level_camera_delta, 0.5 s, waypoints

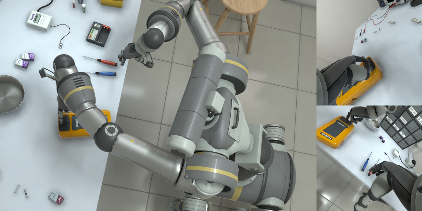R 118 1467 695, 28 96 -5, -95 28 16, 81, tips 13 -10 103, 18 89 104, 3 90 105, -11 90 102, -24 88 86. L -134 1534 526, 1 100 0, -10 0 99, 0, tips 28 -65 79, 25 -91 102, 5 -33 54, -8 -32 50, -19 -32 45. Camera 1587, 13 93 34, 99 -14 0

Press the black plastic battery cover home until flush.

R500500500 L501510500500500500500t500500500i500500500m500500500l500500500
